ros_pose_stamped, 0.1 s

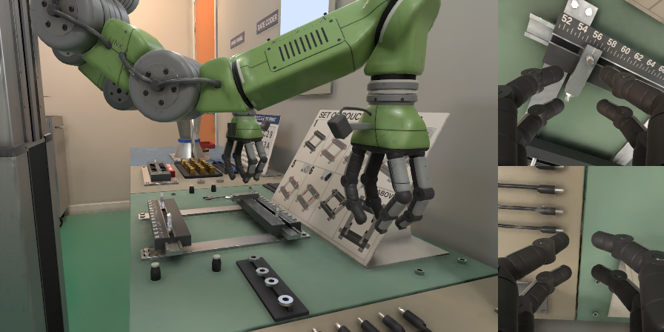R 427 -414 128, 0 0 -100, -9 100 0, 20, tips 18 -18 146, 18 18 146, -18 18 147, -18 -18 147. L 382 30 100, 1 0 -100, 41 -91 1, 32, tips 18 24 147, 18 -24 146, -18 -25 146, -18 24 147. Base. Camera 114 -759 273, 33 93 -18, 94 -33 1
right_pose: {position: {x: 0.4270, y: -0.4140, z: 0.1281}, orientation: {x: 0.043, y: -0.999, z: 0.000, w: 0.000}}
right_gripper: {position: 0.0196}
right_thumb: {thumb_x: 0.0184, thumb_y: -0.0180, thumb_z: 0.1462}
right_index: {index_x: 0.0184, index_y: 0.0176, index_z: 0.1461}
right_middle: {middle_x: -0.0184, middle_y: 0.0179, middle_z: 0.1465}
right_ring: {ring_x: -0.0184, ring_y: -0.0178, ring_z: 0.1466}
left_pose: {position: {x: 0.3821, y: 0.0297, z: 0.1002}, orientation: {x: 0.978, y: 0.209, z: 0.007, w: 0.001}}
left_gripper: {position: 0.0320}
left_thumb: {thumb_x: 0.0184, thumb_y: 0.0241, thumb_z: 0.1468}
left_index: {index_x: 0.0184, index_y: -0.0239, index_z: 0.1463}
left_middle: {middle_x: -0.0184, middle_y: -0.0246, middle_z: 0.1464}
left_ring: {ring_x: -0.0184, ring_y: 0.0244, ring_z: 0.1466}
base: {forward: 0.0000, left: 0.0000, turn_left: 0.000}

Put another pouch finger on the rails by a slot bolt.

right_pose: {position: {x: 0.4273, y: -0.4140, z: 0.1280}, orientation: {x: 0.043, y: -0.999, z: 0.000, w: 0.000}}
right_thumb: {thumb_x: 0.0184, thumb_y: -0.0182, thumb_z: 0.1461}
right_index: {index_x: 0.0184, index_y: 0.0177, index_z: 0.1461}
right_middle: {middle_x: -0.0184, middle_y: 0.0172, middle_z: 0.1464}
right_ring: {ring_x: -0.0184, ring_y: -0.0179, ring_z: 0.1465}
left_pose: {position: {x: 0.3892, y: 0.0320, z: 0.0996}, orientation: {x: 0.933, y: 0.360, z: 0.007, w: 0.000}}
left_gripper: {position: 0.0328}
left_thumb: {thumb_x: 0.0184, thumb_y: 0.0241, thumb_z: 0.1469}
left_index: {index_x: 0.0184, index_y: -0.0242, index_z: 0.1464}
left_middle: {middle_x: -0.0184, middle_y: -0.0250, middle_z: 0.1465}
left_ring: {ring_x: -0.0184, ring_y: 0.0245, ring_z: 0.1465}
base: {forward: 0.0001, left: 0.0000, turn_left: 0.000}
